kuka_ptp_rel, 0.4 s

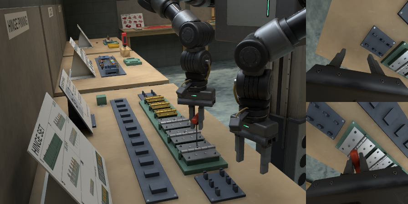R joints 94 -14 -122 89 -57 4 -20, 433 57 120, 0 0 -100, 54 -84 0, 15. L joints 92 40 -124 107 -58 -7 -26, 466 306 103, 0 0 -100, -1 -100 0, 66. Torso joints 923. Base. Camera 1050 781 514, -51 -80 -31, -83 55 -6

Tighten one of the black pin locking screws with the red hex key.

R: PTP_REL {A1 -1.25, A2 0.36, A3 1.05, A4 -0.60, A5 -1.55, A6 -0.86, A7 -23.76}
R: GRIP(0.0)
L: PTP_REL {A1 -0.10, A2 -0.02, A3 -0.01, A4 -0.05, A5 0.06, A6 -0.07, A7 -0.03}
